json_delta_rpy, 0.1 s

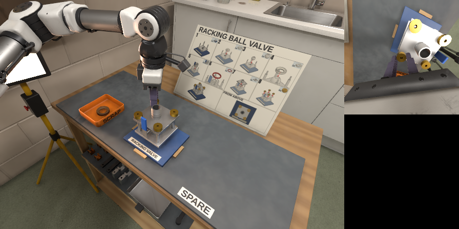R 637 -217 143, 0 0 -100, -89 -46 0, 25. Camera 263 -472 504, 65 33 -69, 49 -87 5

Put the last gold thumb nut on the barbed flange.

{"arm": {"position": {"x": 0.7, "y": -4.4, "z": -0.5}, "grip": 0.36}}
